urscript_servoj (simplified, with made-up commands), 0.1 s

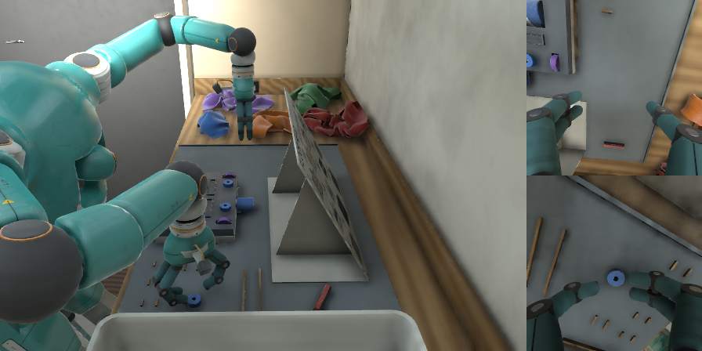R joints 97 81 -78 134 87 -78 -134, 375 -219 32, 0 0 -100, -87 -50 0, 36, tips 0 -27 129, 12 26 131, -12 26 131. L joints 101 92 -68 113 -78 89 139, 460 322 134, 0 -1 -100, -5 100 -1, 90, tips 0 54 146, 12 -52 147, -12 -53 147. Torso joints 401. Base. Camera 490 -807 606, 2 87 -49, 100 -2 0
right: servoj([1.6963, 1.4167, -1.3598, 2.3391, 1.5191, -1.3625, -2.3379])
right: rq_move(182)
right: set_thumb([0.000, -0.027, 0.129])
right: set_index([0.012, 0.026, 0.131])
right: set_middle([-0.012, 0.026, 0.131])
left: servoj([1.7583, 1.6001, -1.1861, 1.9646, -1.3616, 1.5480, 2.4174])
left: rq_move(73)
left: set_thumb([0.000, 0.054, 0.146])
left: set_index([0.012, -0.052, 0.147])
left: set_middle([-0.012, -0.053, 0.147])
set_torso([0.401])
set_base([0.000, 0.000, 0.0000])

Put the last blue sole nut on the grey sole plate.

right: servoj([1.6831, 1.4106, -1.3657, 2.3359, 1.5014, -1.3545, -2.3360])
right: rq_move(181)
right: set_thumb([0.000, -0.028, 0.129])
left: set_middle([-0.012, -0.053, 0.146])
set_base([0.000, 0.000, 0.0002])
